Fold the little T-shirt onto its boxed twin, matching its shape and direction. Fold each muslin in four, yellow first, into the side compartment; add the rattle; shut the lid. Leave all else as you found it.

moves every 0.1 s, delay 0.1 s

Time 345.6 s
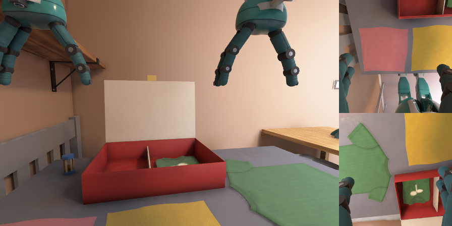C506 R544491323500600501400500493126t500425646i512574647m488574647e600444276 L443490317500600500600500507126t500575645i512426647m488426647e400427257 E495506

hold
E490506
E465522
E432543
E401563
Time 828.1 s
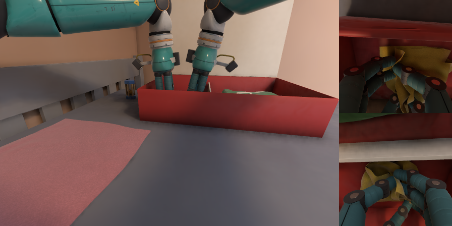C522 R519531356481597512477508403000t500495642i512505644m488506644e577462293 L501530353513599504520494598000t500505643i512492645m488495645e432483308 E508522

R499499497497499501500t500491503i500508502m500507502 L499500498497500501500t500508502i500495501m500493501
R499498496497499501500t500489503i500510502m500509502 L500500498497500501500t500510502i500494501m500492502
R499499497497499500500t500488503i500511502m500510502 L501500498497500501500t500513502i500491501m500489502
R499498497497500500500t500494501i500506501m500506501 L500500498497500500500t500507501i500494501m500494501
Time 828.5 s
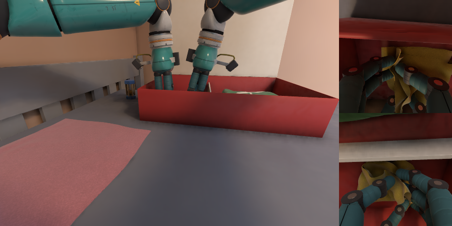C522 R519530355481598508479503402011t500485645i512514646m488514646e576462293 L500530352512599500520498598010t500514645i512487646m488487646e433483308 E508522

R499499497497500501500t500495500i500505500m500506500 L499499499497500500500t500505500i500495500m500495500
R499499497498499501500i500503500m500503500 L499500499497500501500t500502500i500497500
R499500496497499501500 L500500498497501501500
R499499494497499501500 L500500498497501501500
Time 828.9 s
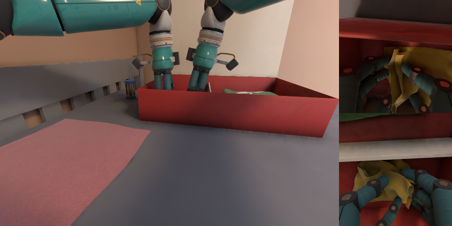C522 R518530353480598504480500402020t500481645i512518646m488518647e576462293 L500530351512599496521502598019t500519645i512483646m488483646e435483309 E508522

R499500494497499500500 L499499499497500501500
R499499493496499500500 L499498499497500501500
R499498492496499501500 L499496499496501500500
R499497492496499501500 L500494499497501500500
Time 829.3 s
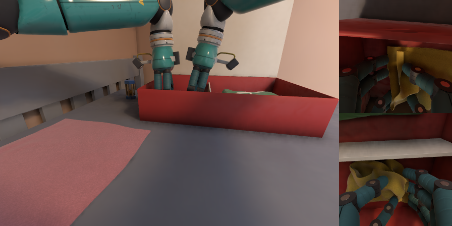C522 R518529350479598499481494402021t500480645i512519646m488518647e576462293 L500530351510599491521507597020t500519645i512482646m488482646e437482309 E508522

R500494493 L499491499
R500490495 L499488500
R501486498 L499485501501500500500
R501485500501501500500 L500485501502499500500
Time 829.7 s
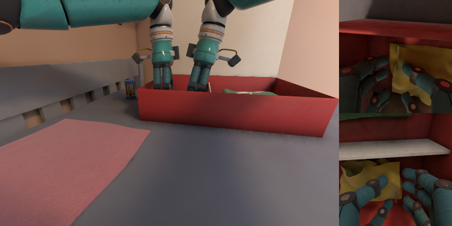C522 R518526348478598496482492402021t500480645i512519646m488518647e577460292 L499525350510599489522508597020t500519645i512482646m488482646e437479309 E508522

R501485501503501499500 L500484501503499499500
R501485501504501499500 L500483502503500499500
R502484502504501499500 L500483503504500499500
R502484503505501498500e503485498 L500484504505499499500
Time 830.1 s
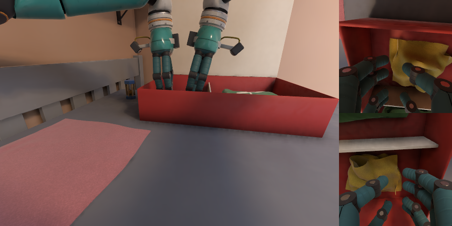C522 R518519348479598501480496402021t500480645i512519646m488518647e579456292 L499518351511599494521504598020t500519645i512482646m488482646e435476310 E508522

R502484504505501498500e502484498 L500484505506499499500
R502483505505501498500 L500483506506499499500
R503484506505501498500 L500483507506499499500
R503485506505501498500 L501485507505500499500
